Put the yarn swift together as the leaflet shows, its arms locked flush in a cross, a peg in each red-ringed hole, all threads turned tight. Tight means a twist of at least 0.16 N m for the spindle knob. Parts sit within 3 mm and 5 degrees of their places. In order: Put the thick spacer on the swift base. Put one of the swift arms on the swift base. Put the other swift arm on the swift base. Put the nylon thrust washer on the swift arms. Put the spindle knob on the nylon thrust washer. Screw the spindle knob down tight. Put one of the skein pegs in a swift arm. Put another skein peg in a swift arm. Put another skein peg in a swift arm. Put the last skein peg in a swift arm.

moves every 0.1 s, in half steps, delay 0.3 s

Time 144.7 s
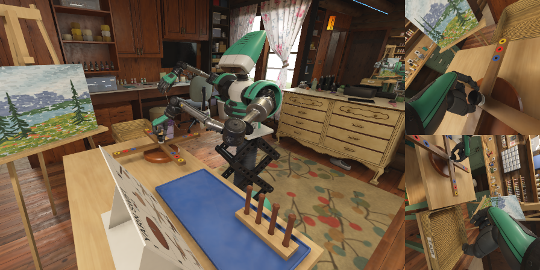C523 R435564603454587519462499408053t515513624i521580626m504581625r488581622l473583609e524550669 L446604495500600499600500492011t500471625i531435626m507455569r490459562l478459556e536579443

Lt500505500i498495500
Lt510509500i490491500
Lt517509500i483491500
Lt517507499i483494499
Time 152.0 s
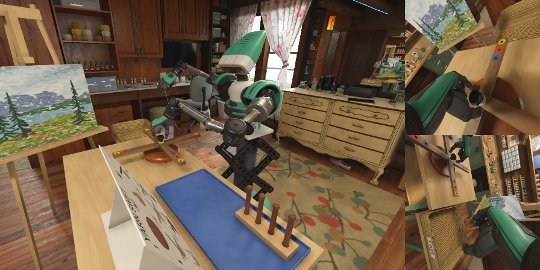C523 R435564602454587519462499408053t515513624i521580626m504581625r488581622l473583609e524550669 L445605494500600500599500489029t516484625i516423626m507457572r490460562l478461558e536578442

L502488492496502502500t500496500i500503500r500499502
L503474478492502506500t500495499i500504499
L511476450490504510500t500487498i501512498m500500498r500499499l500500499
L522488423486506512500t500497500i500503500m499500500r500500501l500500501
L534498407484508512500t499502501i499498501
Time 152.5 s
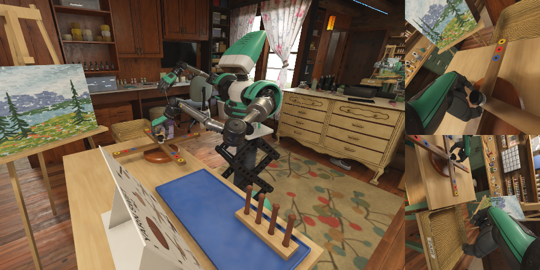C523 R435564602454587519462499408053t515513624i521580626m504581625r488581622l473583609e524550669 L446604494500600499599500489028t516483625i515424626m507456574r490461565l479461559e536578442

L542502403486508512500t499506501i499495501m500500501e581484450
L552506407488508508500
L558506411488506506500
L562502415488506504500
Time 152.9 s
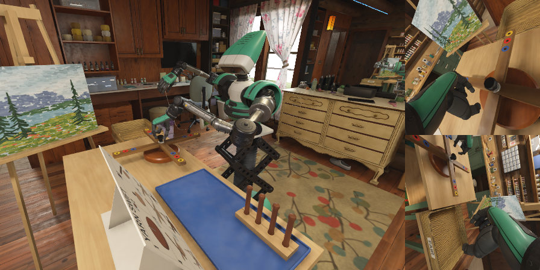C523 R435564602454587519462499408053t515513624i521580626m504581625r488581622l473583609e524550669 L449600479491599490598508484018t515476624i516429625m506456574r490460566l478461560e546576434

L568502416488508502500
L572500418490508502500
L574498422490508502500
L576496426490508502500
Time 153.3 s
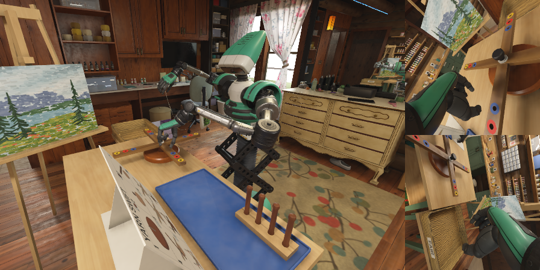C523 R435564602454587519462499408053t515513624i521580626m504581625r488581622l473583609e524550669 L460600459484597482597512478023t515480625i515427625m506456574r490460566l478461560e566573425

L578494428490508502500
L582492430488508502500
L584492432488508502500
L584490434488508502500
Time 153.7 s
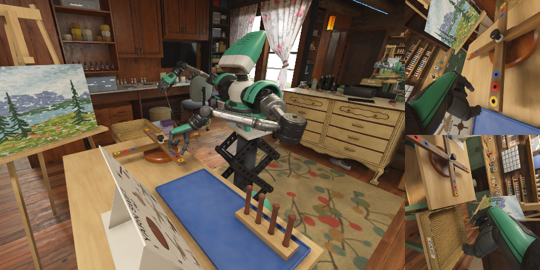C523 R435564602454587519462499408053t515513624i521580626m504581625r488581622l473583609e524550669 L476599442481595475595512471023t515480625i515427625m506456574r490460566l478461560e588564422

L587488436488508502500e587440544
L589488438488508502500
L589488440488508502500
L589490440488508502500
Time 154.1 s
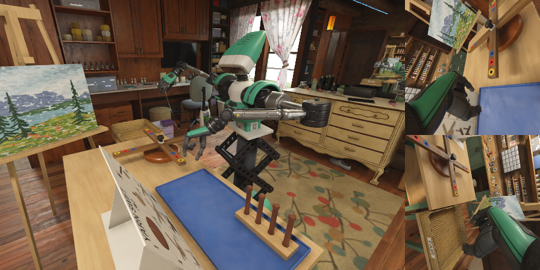C523 R435564602454587519462499408053t515513624i521580626m504581625r488581622l473583609e524550669 L493597427476592468593511464023t515480625i515427625m506456574r490460566l478461560e610550428

L589486440488508502500
L591486442488510500500
L591488444488510498500
L589490444490512496500
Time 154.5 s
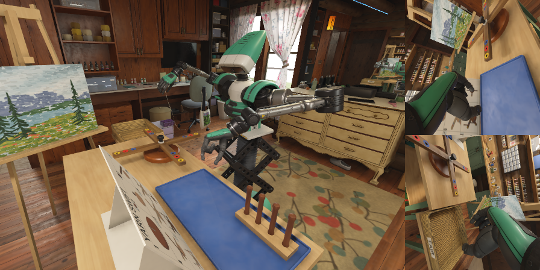C523 R435564602454587519462499408053t515513624i521580626m504581625r488581622l473583609e524550669 L511594414472588462590510458023t515480625i515427625m506456574r490460566l478461560e626541439

L589492442492512494500
L585498440494512492500
L575506440494510492500
L547518451496508492500
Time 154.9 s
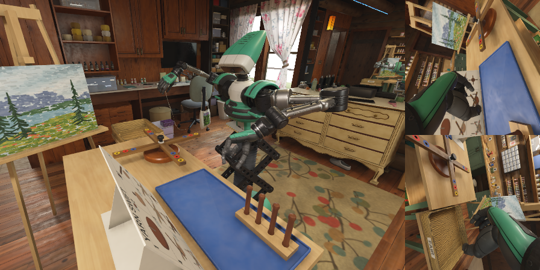C523 R435564602454587519462499408053t515513624i521580626m504581625r488581622l473583609e524550669 L528590403469585457587508452023t515480625i515427625m506456574r490460566l478461560e637544449

L521526465498506494500
L506520482498504496500
hold
hold
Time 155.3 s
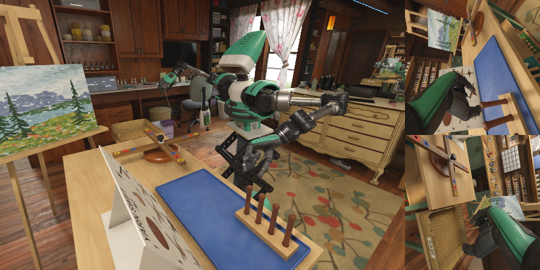C523 R436564602454587519462499408053t515513624i521580626m504581625r488581622l473583609e524550669 L545591390468584455583502444023t515480625i515427625m506456574r490460566l478461560e640548451

hold
L492518492t500497500i500501500
L484534484t501491499i501507499m500500499r500500499l501500499
L480544480t500496500i500502500m500500501r500499500
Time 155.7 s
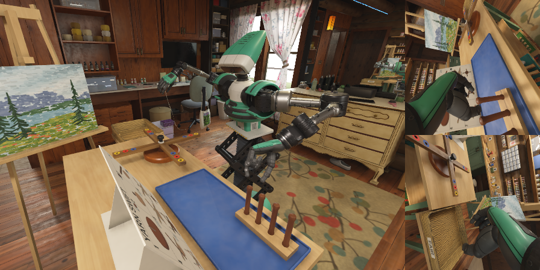C523 R435564602454587519462499408053t515513624i521580626m504581625r488581622l473583609e524550669 L546593387469584455582500443023t515480625i515427625m506456574r490460566l478461560e639549450

L481546478t500494499i500505499m499500500
L488538482t500502500i499500500m500500501
L492526488
L496514494
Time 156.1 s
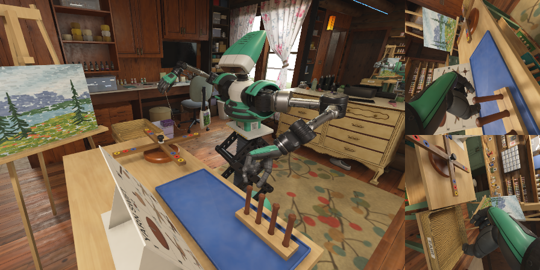C523 R435564602454587519462499408053t515513624i521580626m504581625r488581622l473583609e524550669 L544597386469584455582500443017t515475624i516430625m506456574r490460566l479461560e636550447

hold
hold
hold
Lt500495500i500504500
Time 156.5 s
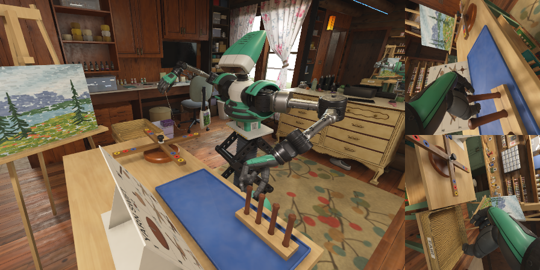C523 R435564602454587519462499408053t515513624i521580626m504581625r488581622l473583609e524550669 L541604382469584455582500443017t515476624i515431625m507456574r490459566l479461559e634551444

Lt500489500i501510500
Lt500488500i501511500
Lt500498500i500501500
Lt500495498i500505498m500500498r500500498l500500499
Lt501493497i501507497m500500497r500500497l500500497
Lt501492498i501508498
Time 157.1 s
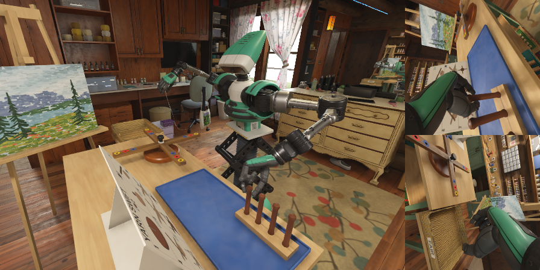C523 R435564602454587519462499408053t515513624i521580626m504581625r488581622l473583609e524550669 L541604382469584455582500443005t515468625i516439625m507456574r490459566l479461559e634551444

Lm500500497r500500497
Lm500500497r500500497l501499498
Lt500493498m500500497l501499498
Lm500500497r500500497l501499498
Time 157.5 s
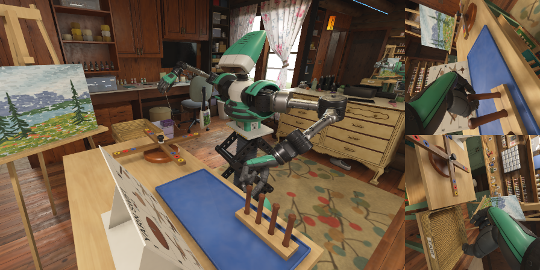C523 R435564602454587519462499408053t515513624i521580626m504581625r488581622l473583609e524550669 L541604382469584455582500443003t515466624i516439625m507456572r490459564l479461557e634551444

L500496500m500500497l500500498
L500484500m500500497r500500497l500500498
L500470502
L496460506500502500500m500500497r500499498l500499498
L482454520500506500500
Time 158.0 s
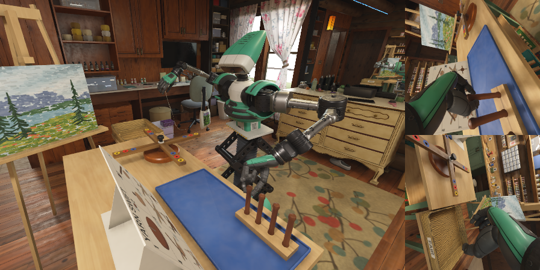C523 R435564602454587519462499408053t515513624i521580626m504581625r488581622l473583609e524550669 L541603382469584455582500443003t515466624i516439625m507456568r490459560l479460554e634551444

L463452547500512500500
L448456567500514500500m500499498r499499499l500499499
L440462577500516500500
L436470582500516500500
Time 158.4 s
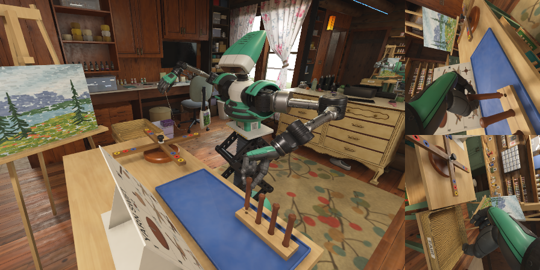C523 R436564602454587519462499408053t515513624i521580626m504581625r488581622l473583609e524550669 L539595384468584455581500441003t515466624i516439625m507456564r490459557l479459552e634550444

L434474584502516500500r500499499
L434476584502516500500
L436478584500516502500
L434480586500516502500
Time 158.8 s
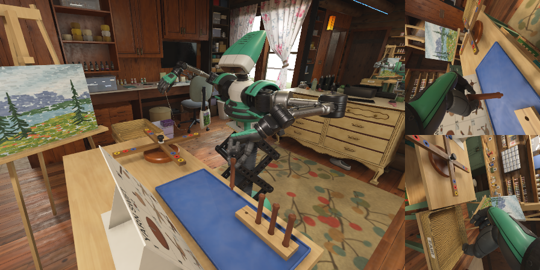C523 R435564602454587519462499408053t515513624i521580626m504581625r488581622l473583609e524550669 L527587400464584459574499433004t515466624i516439625m507455562r490458557l478458551e633549443

L434480586500516502500
L434482586502516500500
L436482584502516500500
L434484584500516500500
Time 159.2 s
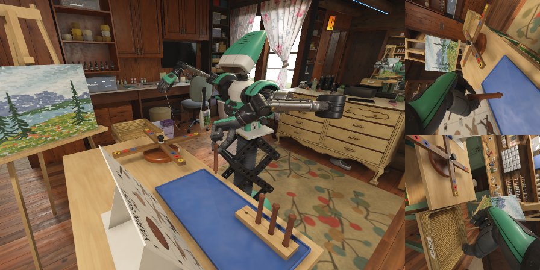C523 R435564602454587519462499408053t515513624i521580626m504581625r488581622l473583609e524550669 L514582418459584463566499425004t515466624i516439625m507455562r490457556l478458551e627548438

L434484586500516502500
L434484588500516502500
L434484586500514502500
L434486586500514500500
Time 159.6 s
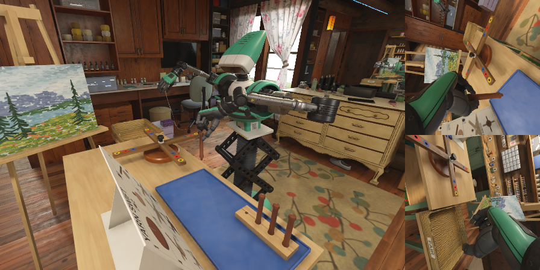C523 R435564602454587519462499408053t515513624i521580626m504581625r488581622l473583609e524550669 L500577436456584469557499418004t515466624i516439625m507455562r490457556l478458551e615550430

L434486586500516500500
L434488586500516502500e392516489
L432488584500514502500e394508496
L432490584500514502500
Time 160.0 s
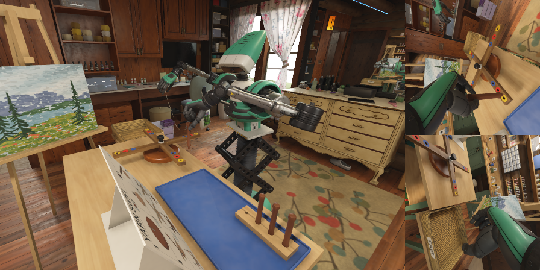C523 R435564602454587519462499408053t515513624i521580626m504581625r488581622l473583609e524550669 L488574452453584473549499413004t515466624i516439625m507455562r490457556l478458551e595556423

L432492586500514502500
L432496586500514500500
L432498584500514500500
L432498582500514502500e405492538
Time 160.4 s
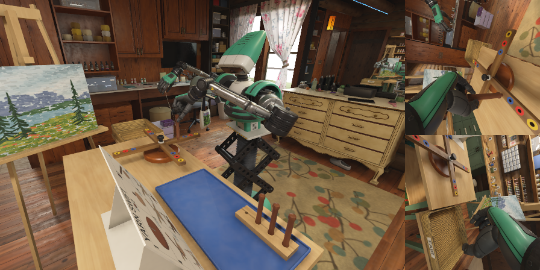C523 R435564602454587519462499408053t515513624i521580626m504581625r488581622l473583609e524550669 L472571473450584479538500407004t515466624i516439625m507455562r490457556l478458551e572559422

L430500582500512502500e411488544
L430504582500512502500e413490550
L430508582500514502500e417494556
L428510580500514502500e423494562
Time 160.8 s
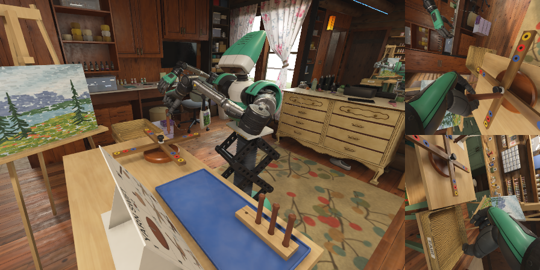C523 R435564602454587519462499408053t515513624i521580626m504581625r488581622l473583609e524550669 L457570491448584484528500404004t515466624i516439625m507455562r490457556l478458551e549559429

L428512580500512502500
L428518578500512502500
L428526576500512502500
L432534572500512502500
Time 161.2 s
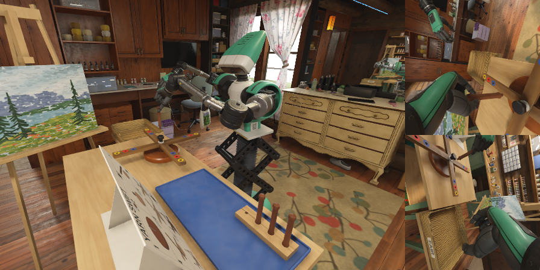C523 R435564602454587519462499408053t515513624i521580626m504581625r488581622l473583609e524550669 L442571509447584489519499402004t515466624i516439625m507455562r490457556l478458551e531558442

L436542568500510504500
L447544551500508504500
L467544531500508502500
L484532512
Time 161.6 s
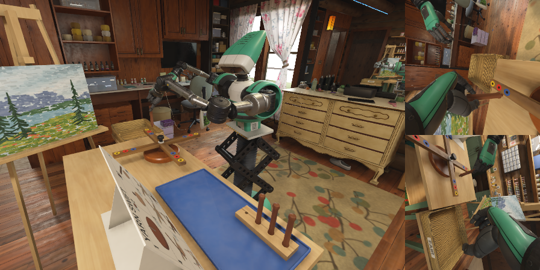C523 R435564602454587519462499408053t515513624i521580626m504581625r488581622l473583609e524550669 L428575526447584494510499401004t515466624i516439625m507455562r490457556l478458551e518558459

L494516502
hold
hold
hold
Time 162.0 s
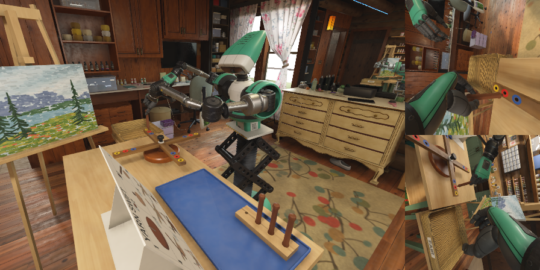C523 R435564603454587519462499408053t515513624i521580626m504581625r488581622l473583609e524550669 L420583535446584497505499400004t515466624i516439625m507455562r490457556l478458551e513561470

hold
hold
L500502496
hold
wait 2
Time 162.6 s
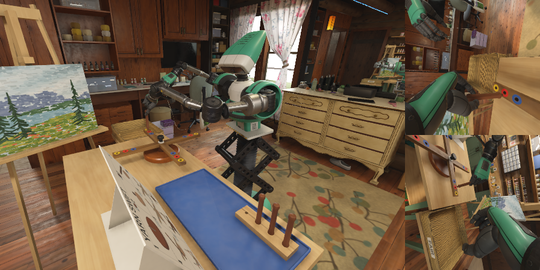C523 R435564602454587519462499408053t515513624i521580626m504581625r488581622l473583609e524550669 L419584535445584497505500400004t515466624i516439625m507455562r490457556l478458551e513561469

L500508502502500496500
L500514504506500492500
hold
L500504502
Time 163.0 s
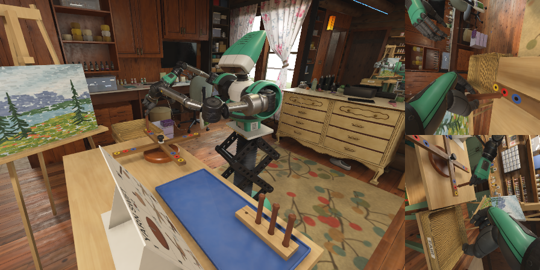C523 R435564602454587519462499408053t515513624i521580626m504581625r488581622l473583609e524550669 L419584534446584497505500400004t515466624i516439625m507455562r490457556l478458551e513561469

hold
hold
hold
L500502502e500488498
L500504502
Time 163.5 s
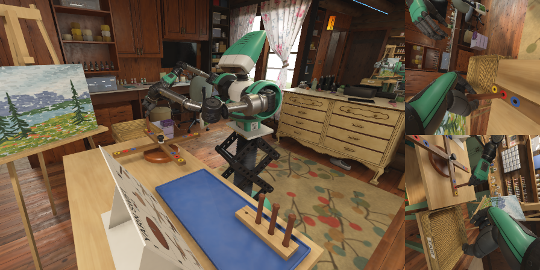C523 R435564602454587519462499408053t515513624i521580626m504581625r488581622l473583609e524550669 L419585535449586499505502400004t515466624i516439625m507455562r490457556l478458551e513562471

L502508500
L502512500
L500512500
L500512500
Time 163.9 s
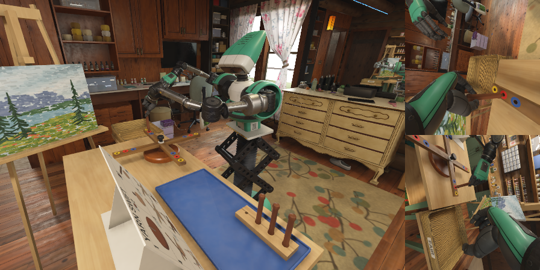C523 R435564602454587519462499408053t515513624i521580626m504581625r488581622l473583609e524550669 L419585535448586499505502400004t515466624i516439625m507455562r490457556l478458551e513561470

hold
hold
hold
L500508498
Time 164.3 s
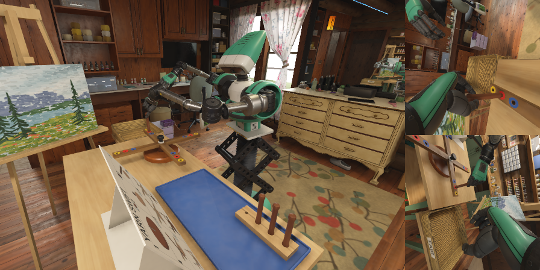C523 R435564602454587519462499408053t515513624i521580626m504581625r488581622l473583609e524550669 L419588535449586499505502400004t515466624i516439625m507455562r490457556l478458551e513562470

L500512498
L500514500
L500514500
hold
L502504500
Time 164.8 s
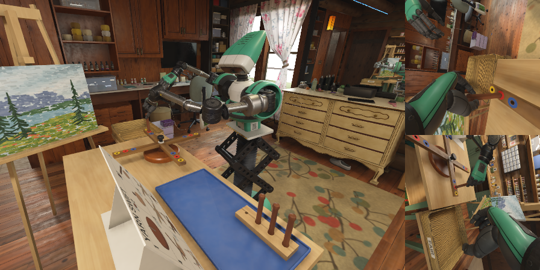C523 R435564602454587519462499408053t515513624i521580626m504581625r488581622l473583609e524550669 L419589535448586499505502400004t515466624i516439625m507455562r490457556l478458551e513563470

hold
hold
Lt501496499i501506498
Lt500499500i500502500
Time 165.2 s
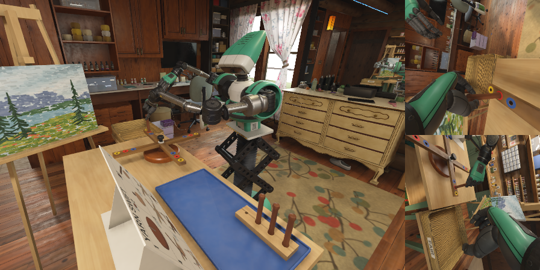C523 R435564602454587519462499408053t515513624i521580626m504581625r488581622l473583609e524550669 L419590535448586499505502400004t515466624i516439625m507455562r490457556l478458551e513564470

Lt500501500i500499500
Lt500501500i500498500
Lt500502500i500498500
Lt500502500i500498500
Lt500503500i500498500
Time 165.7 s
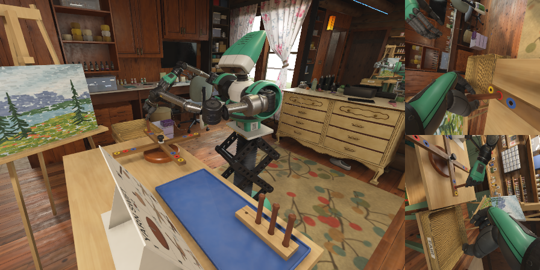C523 R435564602454587519462499408053t515513624i521580626m504581625r488581622l473583609e524550669 L419590535448586499505502400006t515467624i515438625m507455562r490457556l478458551e513564470

Lt500503500i500498500m500501505r500500503l500502504
Lt500503500i499498500m500501504r500501504l500501503
Lm500501505r500502507l501502506
Li500499500m500502505r500501504l500501503
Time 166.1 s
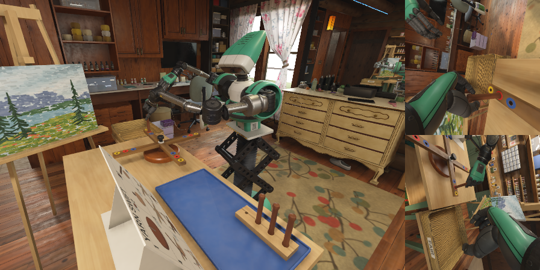C523 R435564602454587519462499408053t515513624i521580626m504581625r488581622l473583609e524550669 L419590535448586499505502400010t515470624i516436625m507455562r490457556l478458551e513564470

Lm499502505r500499503
Lr500500502l500500502
Lm500500502
Lm500499502r500500502
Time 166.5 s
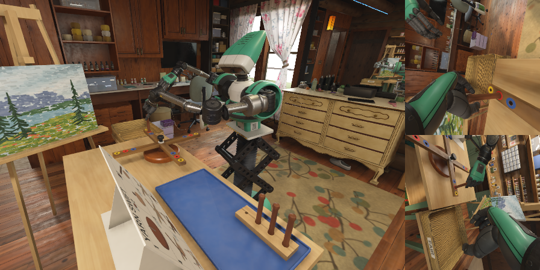C523 R435564602454587519462499408053t515513624i521580626m504581625r488581622l473583609e524550669 L419590535449586499505502400012t515472624i515434625m507457569r490459562l478461556e513564470

L502500500t500504500i499497500r500500502l501500502
L516492498t500507500i499493500m500499502r500501501
L534484491t500507500i500494500r500501501
L561486477500498500500i500496500
L581494460
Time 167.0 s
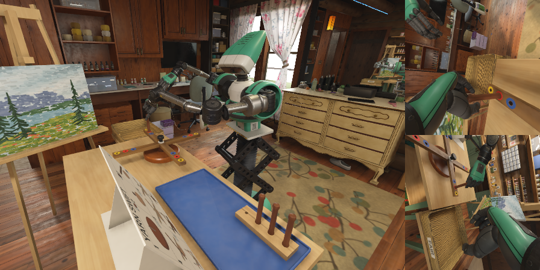C523 R435564602454587519462499408053t515513624i521580626m504581625r488581622l473583609e524550669 L420590535449586499505502400014t515474624i515432625m506457573r490459565l479461559e513564470

L591504444500496498500
L590508434e570504410
L586510426502496498500
L580510422500494498500
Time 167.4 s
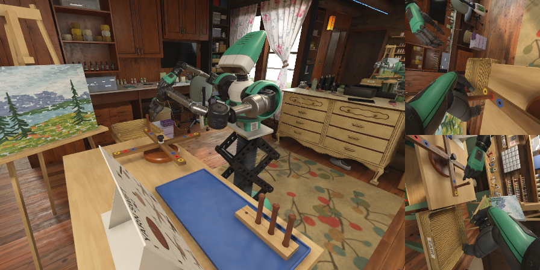C523 R435564602454587519462499408053t515513624i521580626m504581625r488581622l473583609e524550669 L433587529448585498506502400023t515480624i515427625m507457574r490460566l479461560e519565458

L576510418500494498500
L574508414500494498500
L572508410500492498500e597492444
L570506410500490498500
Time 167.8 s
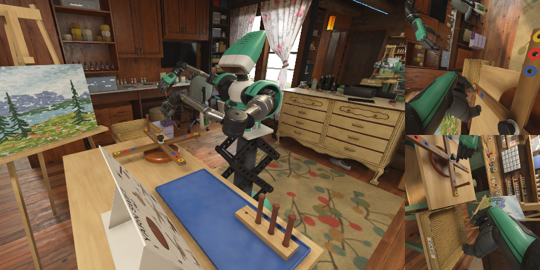C523 R435564602454587519462499408053t515513624i521580626m504581625r488581622l473583609e524550669 L451589513448585496510502401023t515480624i515427625m507457574r490460566l479461560e535567440

L568504408500490498500
L566502406500490498500
L564502406498490500500
L564500406498490500500
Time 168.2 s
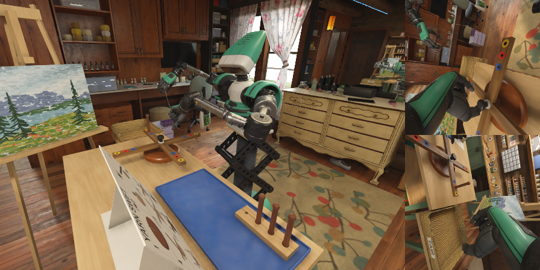C523 R435564602454587519462499408053t515513624i521580626m504581625r488581622l473583609e524550669 L466590494448585493517502401023t515480624i515427625m507457574r490460566l479461560e556567427

L564500404500488498500
L564498404500486498500
L564498404500486500500
L564498404500486500500
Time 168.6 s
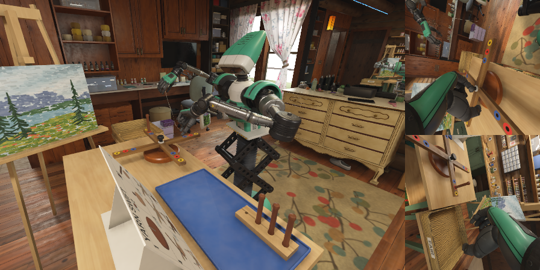C523 R435564602454587519462499408053t515513624i521580626m504581625r488581622l473583609e524550669 L480589474449585488524501403023t515480624i515427625m507457574r490460566l479461560e579564422

L564498406498486498500
L564498406498486498500
L564496406500484500500e575470536
L566496408500484500500
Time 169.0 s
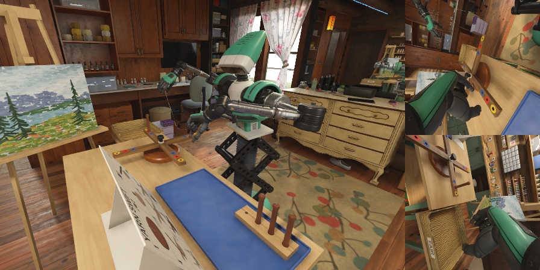C523 R435564602454587519462499408053t515513624i521580626m504581625r488581622l473583609e524550669 L493589454450585483534501406023t515480624i515427625m507457574r490460566l479461560e602555425

L566498410498484500500
L568498410498482498500
L568498410500482498500
L570498412500482500500
